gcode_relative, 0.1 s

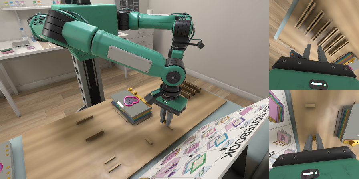R 755 -18 48, 1 -1 -100, -99 -17 -1, 13. L 592 221 121, 1 0 -100, 51 -86 1, 24. Base. Camera 996 -348 449, -67 50 -55, 60 80 0

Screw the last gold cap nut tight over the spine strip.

T1 G91 G1 X-4.6 Y0.6 Z4.6 A0.0 B0.0 C9.7 S0.4
